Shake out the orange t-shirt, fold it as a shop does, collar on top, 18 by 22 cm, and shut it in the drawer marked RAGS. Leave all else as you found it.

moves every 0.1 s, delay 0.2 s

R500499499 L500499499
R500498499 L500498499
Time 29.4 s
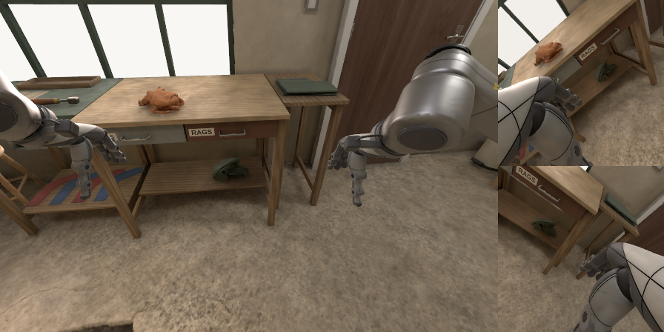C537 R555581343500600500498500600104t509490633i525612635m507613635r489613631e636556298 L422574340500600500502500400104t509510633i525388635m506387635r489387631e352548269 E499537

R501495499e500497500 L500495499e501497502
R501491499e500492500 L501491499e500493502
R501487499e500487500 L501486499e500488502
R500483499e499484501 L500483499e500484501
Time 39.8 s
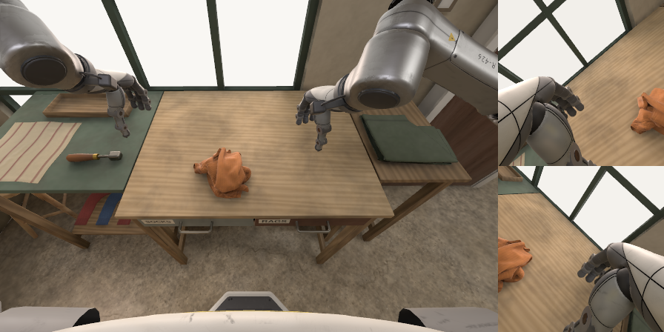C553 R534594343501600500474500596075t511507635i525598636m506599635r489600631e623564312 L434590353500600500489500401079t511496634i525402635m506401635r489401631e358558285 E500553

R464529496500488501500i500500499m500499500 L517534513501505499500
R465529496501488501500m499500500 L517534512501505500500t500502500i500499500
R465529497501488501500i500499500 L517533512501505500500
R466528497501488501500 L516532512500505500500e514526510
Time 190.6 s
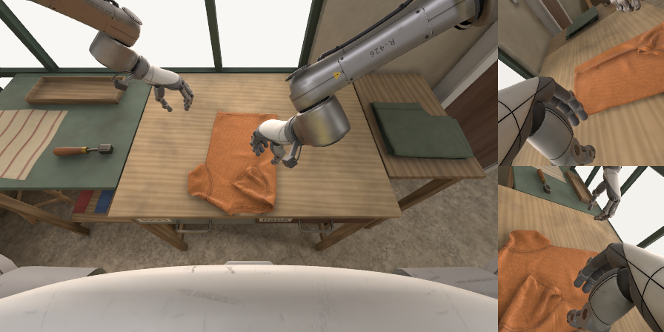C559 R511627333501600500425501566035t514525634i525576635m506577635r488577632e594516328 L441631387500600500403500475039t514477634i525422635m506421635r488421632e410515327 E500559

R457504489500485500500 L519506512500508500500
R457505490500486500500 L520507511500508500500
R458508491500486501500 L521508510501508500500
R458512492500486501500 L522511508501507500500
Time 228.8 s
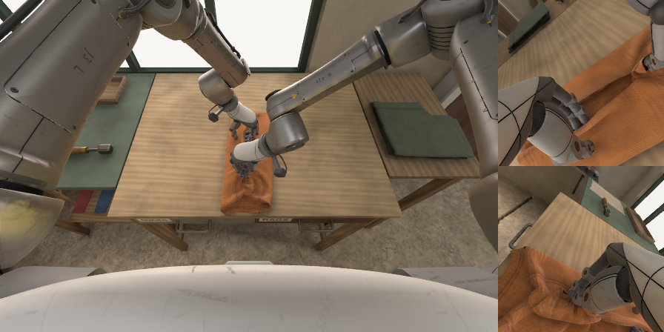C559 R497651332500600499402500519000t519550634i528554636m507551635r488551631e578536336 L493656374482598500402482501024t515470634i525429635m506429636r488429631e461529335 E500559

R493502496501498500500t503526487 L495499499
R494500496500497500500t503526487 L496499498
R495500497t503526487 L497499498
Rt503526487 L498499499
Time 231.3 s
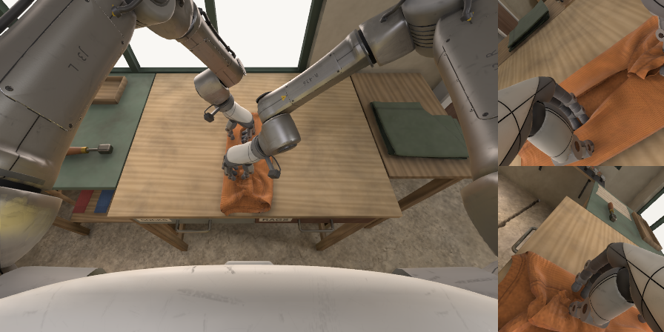C559 R493652331500600499401500514019t516533634i526568636m506568635r488567631e573536337 L491656374482598500402482501024t515470634i525429635m506429636r488429631e460529335 E500559

Rm500499500
Rt500501500
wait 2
R500494498
R501488497501500499500
R505483494501501499500
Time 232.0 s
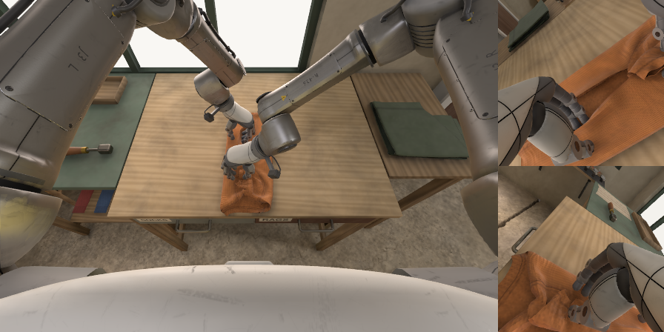C559 R493652331500600499401500514023t515531634i525570636m506570635r488570631e573536337 L491656374482598500402482501024t515470634i525429635m506429636r488429631e460529335 E500559

R510482492501502500500
R516483489500503500500
R520486488500505500500e534502492
R521487487500506500500e538506490
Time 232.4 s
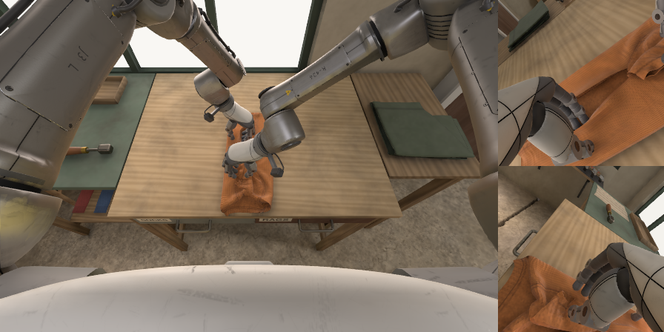C559 R495646330500600501401500516022t515531634i525570636m506570635r488570631e578533336 L491656374482598500402482501024t515470634i525429635m506429636r488429631e460529335 E500559

R522489487500506500500
R518491489500504500500
R512493492500503500500
R506496495
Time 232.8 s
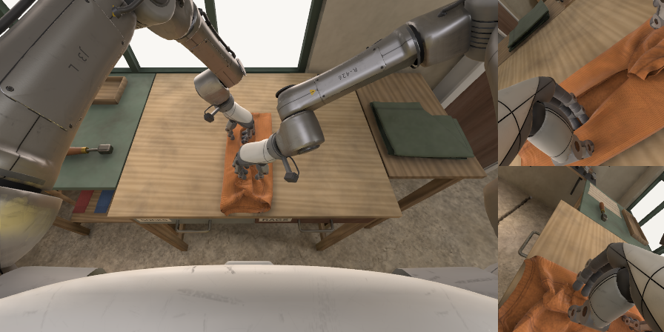C559 R505640325500600501403500524022t515531634i525570636m506570635r488570631e596535331 L491656374482598500402482501024t515470634i525429635m506429636r488429631e459529335 E500559

hold
hold
hold
hold
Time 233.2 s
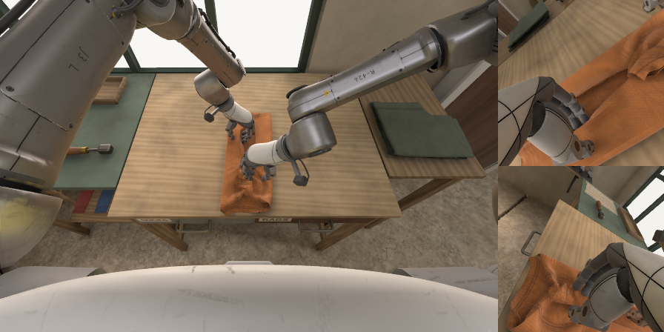C559 R507639324500600501403500526022t515531634i525570636m506570635r488570631e598535330 L491656374482598500402482501024t515470634i525429635m506429636r488429631e460529335 E500559

R494501499499499498500t500499500m500501500r500501500
R489504499499497497500
R482506500499495496500
R477507500499493495500
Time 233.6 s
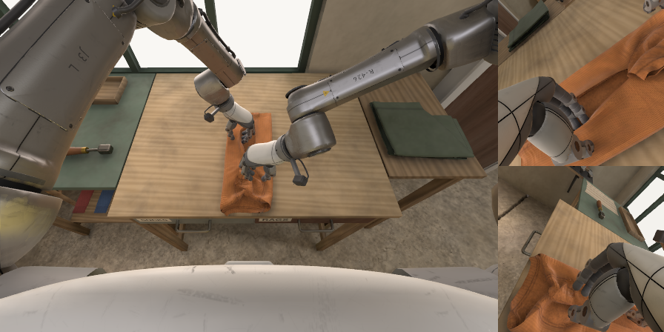C559 R507639324501600500403501525023t515531634i525570636m506570635r488570631e596535330 L491656374482598500402482501024t515470634i525429635m506429636r488429631e459529335 E500559

R475509500499492494500
R476510500499493494500
R479511500499494495500
R483513500499494496500
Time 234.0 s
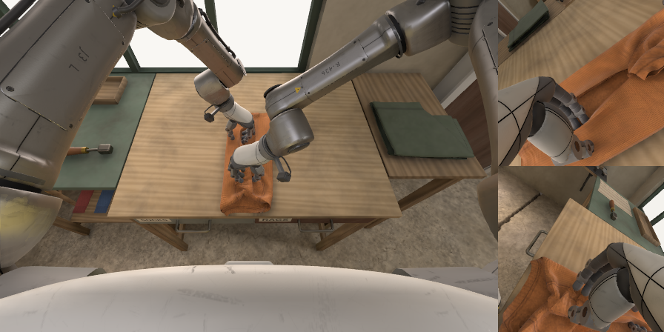C559 R499643324508600499402508516024t515530634i525570636m506571635r488571631e579529335 L491656374482598500402482501024t515470634i525429635m506429636r488429631e460529335 E500559

R489517499
R493519499500499499500
R497518498
R499513498
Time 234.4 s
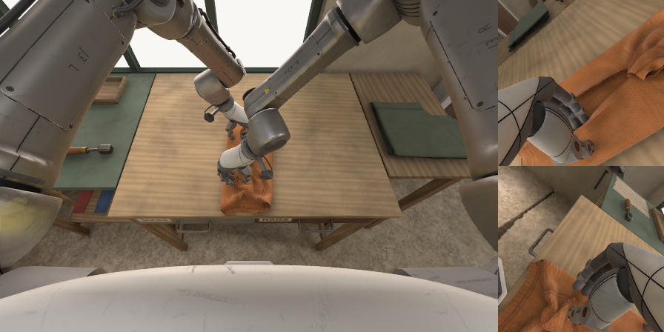C559 R492650325514599498401514509024t515530634i525570636m506571635r488571631e559528337 L491656374482598500402482501024t515470634i525429635m506429636r488429631e460529335 E500559

R500507498
hold
hold
hold
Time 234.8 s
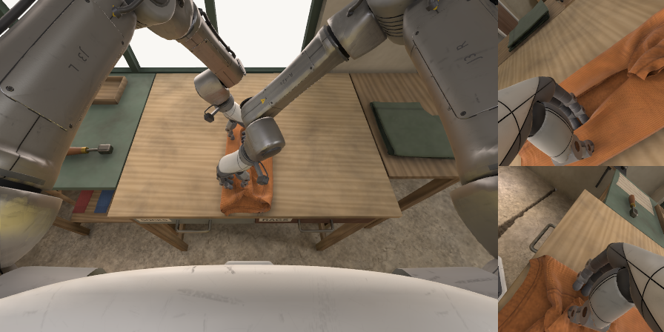C559 R491654325514599498401514509024t515530634i525570636m506571635r488571631e558532337 L491656374482598500402482501024t515470634i525429635m506429636r488429631e460529335 E500559

hold
hold
R501500497
hold
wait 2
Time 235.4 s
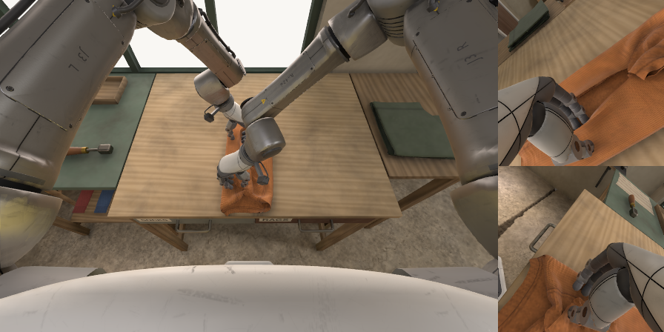C559 R491654325514599498401514509024t515530634i525570636m506571635r488571631e559532338 L491656374482598500402482501024t515470634i525429635m506429636r488429631e460529335 E500559

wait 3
R501501498t500502500i500498500m500498500r500499500 L502498499t500499500i500502500m500502500r500502500
R501502499t501505500i500494500m500495500r500495500 L503498499t501496501i500505500m500506500r500505500
L503498499i500505500r500505500
R501501498t501504500i500494500m500495500r500495500 L502499498t501496500i500505500m500506500r500505500
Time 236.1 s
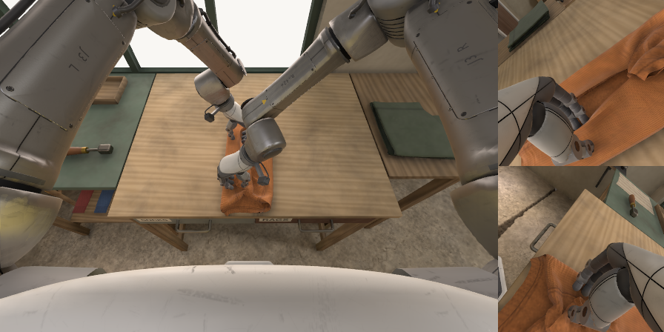C559 R492655325514599498401514509022t515532634i525569636m506570635r488570631e559533338 L491656374482598500402482501022t515469634i525431636m506430636r488430631e460529335 E500559

Rt501504500i500494500m500495500r500495500 L502499499t501494500i500505500m500506500r500505500
R501500498i500494500m500495500r500495500 L502499499t501494500i500506500m500506500r500505500
Rt501504500i500493499m500495500r500495500 Lt501495500i500506500m500506500r500505500
Rt501504500i500493499m500495500r500495500 Lt501495500i500506500m500506500r500505500
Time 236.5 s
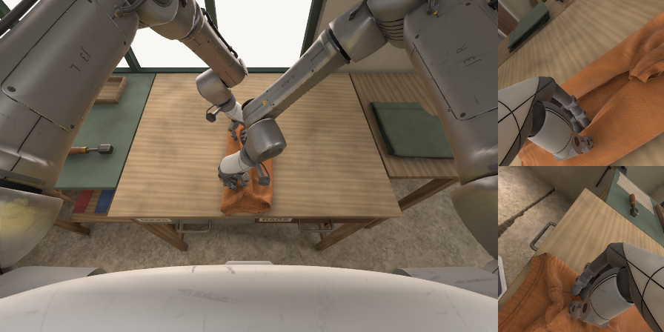C559 R492655325514599498401514509007t516538634i525560636m506562635r488562631e559533338 L492656374482598500402482501007t516462635i525438636m506440636r488438632e461529335 E500559

Rm500495500r500495500 Lt501495500i500506500m500506500r500506500
Rt501504500i500496499m500495499r500495500 Lt501494500i500507499m500506499r500506500
Rt501504500m500494499r500495500 Lt501492499r500506500
Rt501505500m500495500r500495500 Lt501489497i498507498m500505498
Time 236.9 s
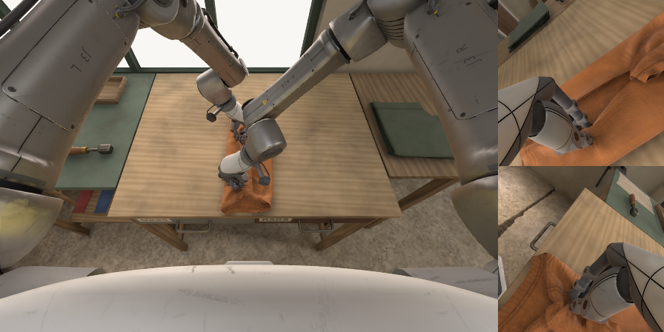C559 R492655325514599498401514509000t517541634i525554635m506557636r488557631e559533338 L492656374482598500402482501000t517460636i525443637m507444637r488444632e461529335 E500559

Rt501506500 Lt503477491i497512495m499509495
Rt501507499m500496499 Lt504466485i495518492m499512493
Ri499500500m500497498 Lt505464484i494519491m499513493
Rt502516494i498494498m500493496 Lt504465484
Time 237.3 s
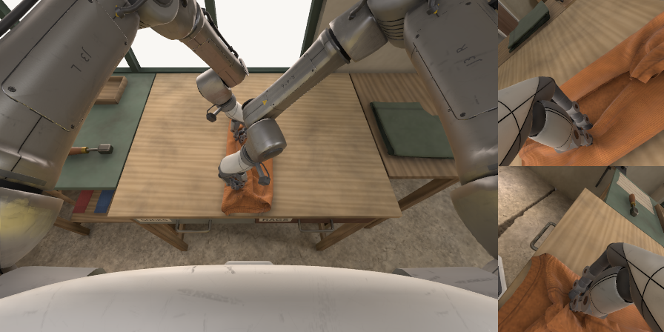C559 R492655325514599498401514509000t517542636i525553635m507555637r488551631e559533338 L492656374482598500402482501000t517459636i526446636m507445637r488449632e461529335 E500559

Rt503527489i497488495m499490495 Lt504465484
Rt504533484i496483492m498487493 Lt504465484
Rt504532485 Lt504465484
Rt503529485 Lt504465484
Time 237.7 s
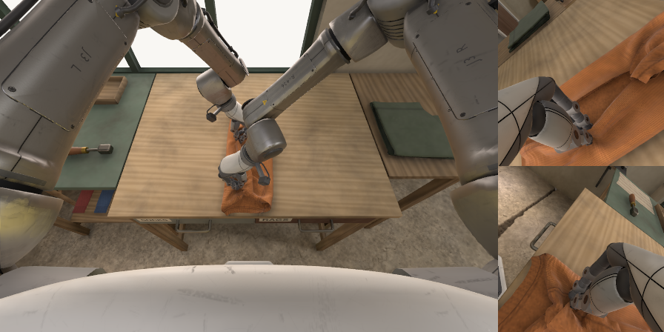C559 R492655325514599498401514509000t518545635i526553635m506555637r488551631e559533338 L492656374482598500402482501000t517458636i527447636m509445637r488449632e461529335 E500559

Rt503528486m502494497 Lt504465484
Rt503527486m502496498 Lt504465484
Rt503527486 Lt504465484
Rt503527487 Lt504465484
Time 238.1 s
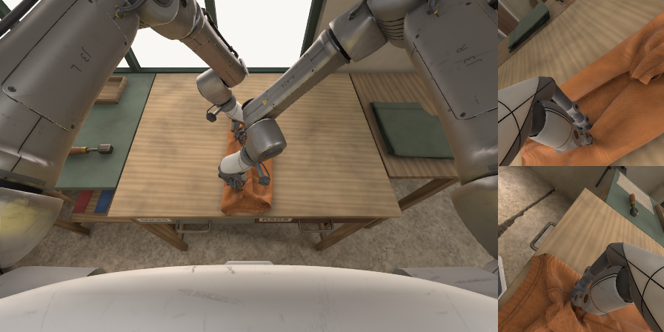C559 R492655325514599498401514509000t518549634i523557636m505547633r488551631e559533338 L492656374482598500402482501000t517458636i527447636m509445637r488449632e461529335 E500559

Rt503527487 Lt504465484
Rt503527487 Lt504465484
Rt503526487 Lt504465484
Rt503526486 Lt504465484
R500497498500500501500t503526486 L499498498500500499500t504465484
R499493498500501502500t503526487 L498496498500499498500t504465484
R497488499501501504500t503526487 L495494499500499497500t504465484
R496484500501502506500t503526487 L492492499500500496500t504465484
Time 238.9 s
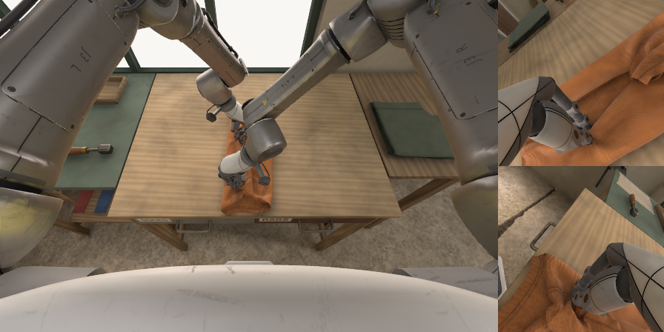C559 R492655325514599498401514509000t518549633i524557636m506547633r488551631e560533338 L492656374483598500402483501000t517458636i527447636m509445637r488449632e461529335 E500559

R496481500501503507500t503526487 L490490499501500496500t504465484
R495479500501503507500t503526487 L490490499501500495500t504465484
R494480501501502506500t503526487 L491491499500500495500t504465484
R492480501501502504500t503526487 L489493499499500496500t504465484
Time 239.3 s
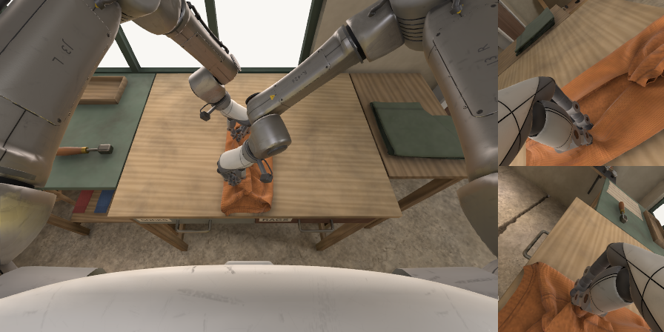C559 R490649325506600499401506511000t518549633i524557636m506548633r488551631e569534337 L490653373488599500401488500000t517458636i527447636m509445637r488449632e454527336 E500559

R491481501t503526487 L489494499500500496500t504465484
R490481501500502501500t503526487 L490494499500500496500t504465484
R489482501t503526487 L490495499500500496500t504465484
R489482500500502500500t503526487 L490495499500499496500t504465484
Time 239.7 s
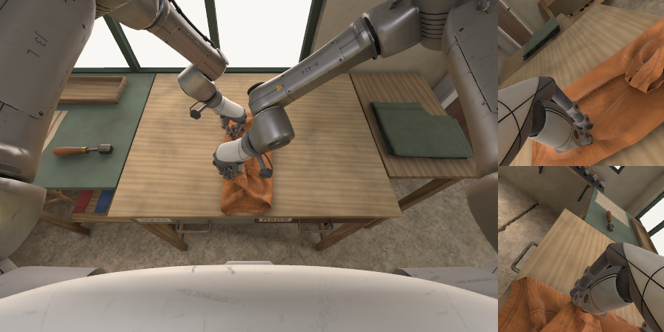C559 R487641326500600500401500514000t518549633i523557636m506548633r488551631e574532336 L486650373494600500400494500000t517458636i527447636m509445637r488449632e445525336 E500559

R490484500t503526487 L492496499500499497500t504465484
R492487500t503526487 L494496499500500498500t504465484
R496491500t503526487 L496498499t504465484
Rt503526487 L498498499500500499500t504465484
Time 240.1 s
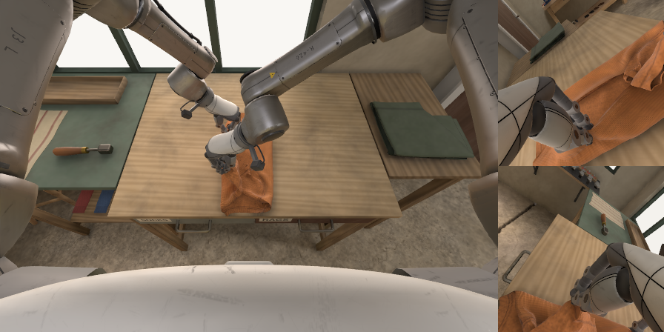C559 R482633328500600500401500517000t518549633i523557636m506547633r488551631e570524336 L482649374499600500400499499000t517458636i527447636m509445637r488449632e438525336 E500559

R500499498t503526487 Lt504465484
Rt503526487 Lt504465484
Rt503526487 Lt504465484
Rt503526487 Lt504465484
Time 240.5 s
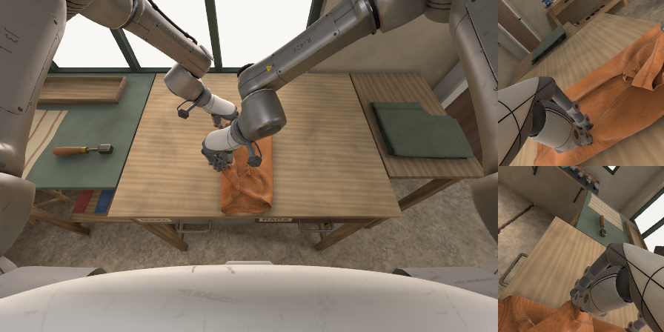C559 R481631328500600500401500517000t518549633i523557636m506547633r488551631e569523336 L481648374501600500400501499000t517458636i527447636m509445637r488449632e436525336 E500559

Rt503527487 Lt504465484
Rt503527487 Lt504465484
Rt503527487 Lt504465484
Rt503526487 Lt504465484
Rt503526487 Lt504465484
Rt503527487 Lt504465484
Rt503527487 Lt504465484
Rt503527486 Lt504465484
Rt503526486 Lt504465484
Rt503526486 Lt504465484
R497499498500502500500t503527487 L499499499t504465484
R492497499500503500500t503527487 L498500499t504465484
R486495499501505500500t503527487 L495500499t504465484
R480494499501506500500t503527487 L493499499t504465484
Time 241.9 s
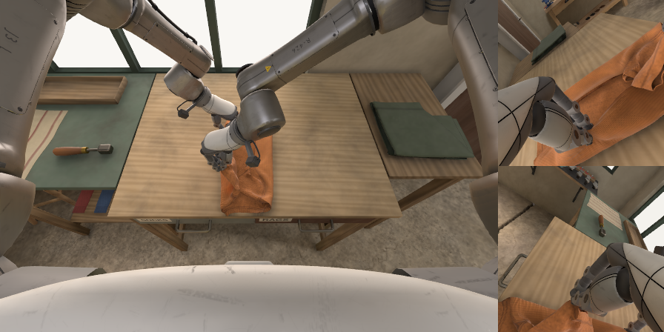C559 R480631328500600500402500518000t518549634i523557636m506547633r488551631e569524336 L481648374500600500400500499000t517458636i527447636m509445637r488449632e436525336 E500559

R476494500500507500500t503527486 L492499499500501500500t504465484
R475495501500508500500t503527486 L492499499t504465484
R475499501501508501500t503526486 L491500499500500501500t504465484
R476503500501507501500t503526487 L491501499t504465484
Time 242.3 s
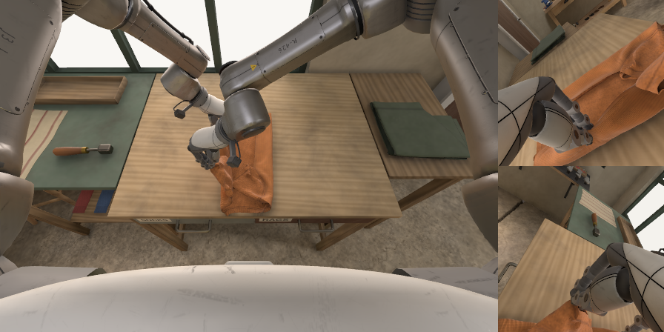C559 R471629329500600500404501528000t518549634i523558636m506547633r488551631e563528337 L478648374501600500400501500000t517458636i527447636m509445637r488449632e434525336 E500559

R477506501500506500500t503526487 L492502499t504465484
R478509501500506500500t503526487 L492502499t504465484
R481510501501505501500t503526487 L493502499t504465484
R485508500501504501500t503526487 L494501499t504465484
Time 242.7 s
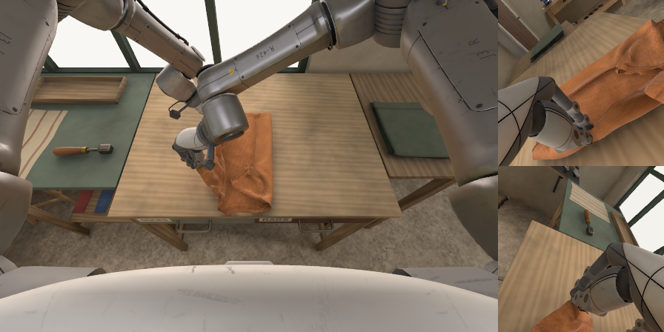C559 R462631329501600499407501536000t518549634i523557636m506547633r488551631e557533338 L475649374500600500400500500000t517458636i527447636m509445637r488449632e433526336 E500559

R492504500t503526487 L497500499t504465484
R497501499t503526487 Lt504465484
Rt503526487 L501499498t504465484
Rt503526487 Lt504465484
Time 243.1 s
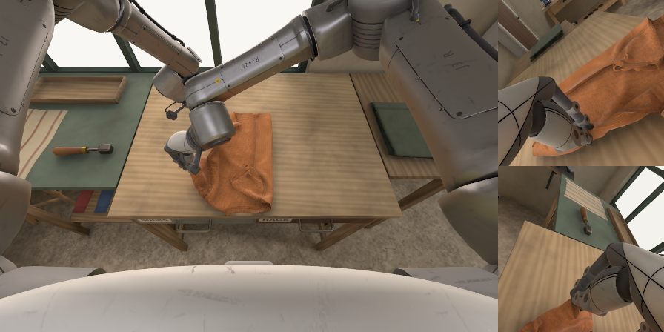C559 R457634330500600500409500540000t518549634i523558636m506547633r488551631e552538338 L472650374500600500400500500000t517458636i527447636m509445637r488449632e431526335 E500559

R501499498500501500500t503526487 Lt504465484
Rt503526487 Lt504465484
Rt503526487 Lt504465484
Rt503526487 L501499499t504465484
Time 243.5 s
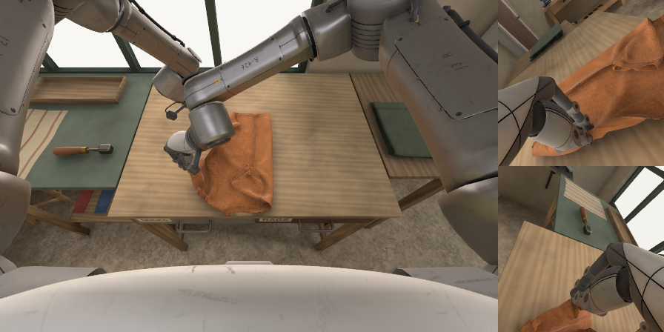C559 R456634330500600500409500541000t518549634i523558636m506547633r488551631e551538338 L472650374500600500400500500000t517458636i527447636m509445637r488449632e431526335 E500559

Rt503526487 Lt504465484
Rt503526487 Lt504465484
Rt503526487 L501499499t504465484
Rt503526487 Lt504465484
Rt503526487 Lt504466485i494517492m497512494r500499500
Rt503526487 Lt502477490i496508496m497505496r500494500
Rt503526487 Lt500497497i499492501m498493499r500488500
Rt503526487 Lt498510499i499490499m498487499r500484501
Rt503526487 Lt498513499i499485500m499488499r501490500
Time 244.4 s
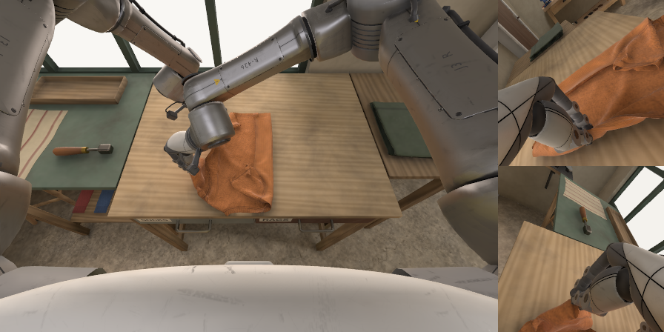C559 R456634330500600500409500541000t518549634i523558636m506547633r488551631e551538338 L473650374500600500400500500000t517458635i525445636m509445637r488447632e431527335 E500559

Rt503526487 Lt498513500i500488499m499490499r500492499
Rt503526487 Lt499505500i501494500m499495500
Rt503526487 Lm500498501r500497500
Rt503526487 Lt500499500i500501500
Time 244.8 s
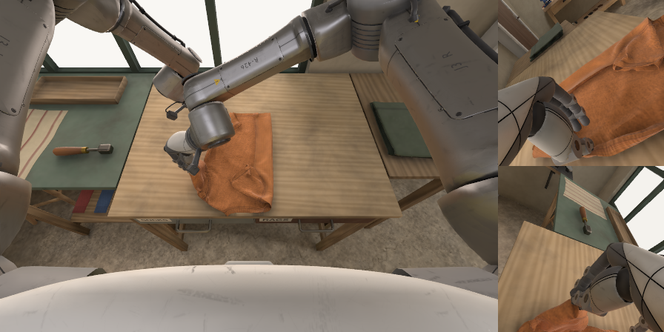C559 R456634330500600500409500541000t518549634i523558636m506547633r488551631e551538338 L473650374500600500400500500022t515469634i524430635m507431635r489432631e431527335 E500559

Rt503526487 Lt500499500
Rt503526487
Rt503526487
Rt503526487
Rt503526487
Rt503526487 L501495499
Rt503526487 L500490499500499500500
Rt503526487 L500483501
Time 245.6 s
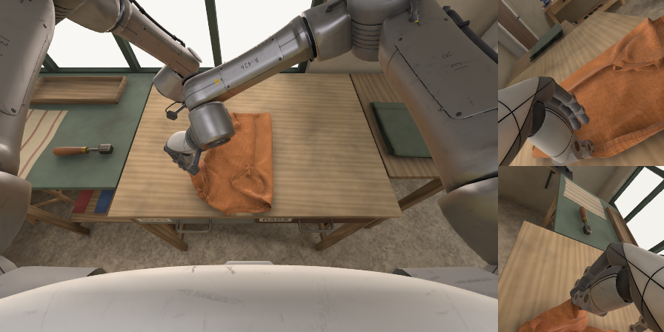C559 R456634330500600500409500541000t518549634i523558636m506547633r488551631e551538338 L473650374500600500400500500024t515470634i525429635m507429636r489429631e431527335 E500559

Rt503526487 L501477504500498500500
Rt503526487 L502477510499498500500
Rt503526487 L504481515499498500500
Rt503526487 L506486520
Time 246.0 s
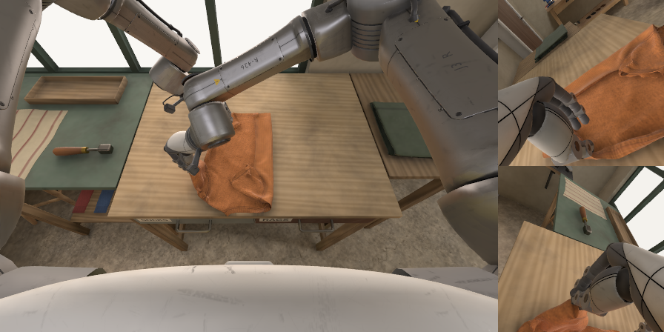C559 R456634330500600500409500541000t518549634i523558636m506547633r488551631e552538338 L473643375500600500400500498024t515470634i525429635m507429636r489429631e431522334 E500559

Rt503526487 L508490523
Rt503526487 L509492525
Rt503526487 L510492526
Rt503526487 L508493523
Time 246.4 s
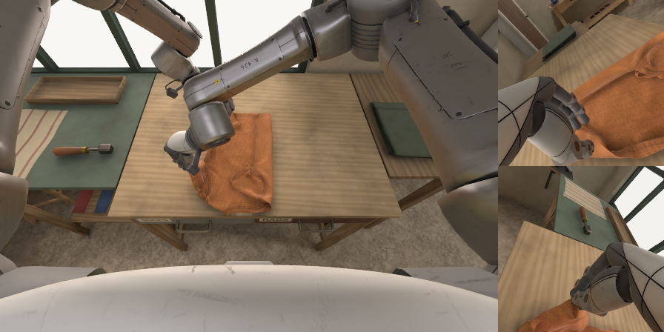C559 R456634330500600500409500541000t518549634i523558636m506547633r488551631e551538338 L475638384500600499400500497024t515470634i525429635m507429636r489429631e435520335 E500559

Rt503526487 L507494517
Rt503526487 L504496510
Rt503526487
Rt503526487
